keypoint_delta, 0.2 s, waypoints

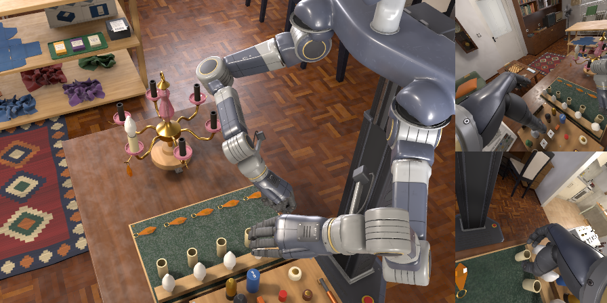R 142 1105 861, 0 100 1, 93 0 -37, 40, tips 15 19 124, 24 74 125, 6 74 125, -10 40 66, -21 39 60. L 112 785 537, -13 91 40, 98 16 -6, 96, tips 15 12 123, 21 -106 124, 4 -106 125, -13 -107 122, -28 -104 102. Base. Camera 1217, 0 72 70, 100 0 0

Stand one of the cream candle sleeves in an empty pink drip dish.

R506521480503499495496499502t500500500i500501500m500500500r500500500l500500500 L500500500 B500500500
